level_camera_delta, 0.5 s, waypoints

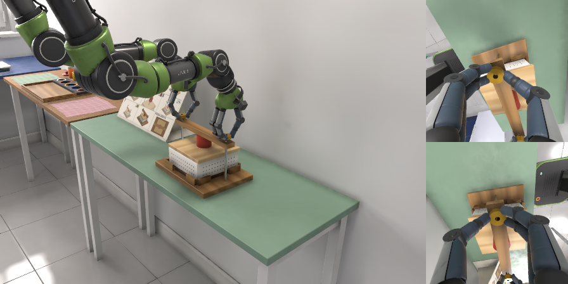R 49 445 1117, -3 100 -1, -82 -3 -57, 17, tips 0 -19 144, 12 14 144, -12 18 145. L -102 447 1312, -5 100 1, 96 5 26, 18, tips 0 18 145, 12 -17 146, -12 -18 145. Base. Camera 631, 0 39 92, 100 -1 0

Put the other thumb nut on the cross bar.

R499502500500586500486t500510498i500494498m500488496 L500503497500586500486t500490497i500509497m500512495 B500500500
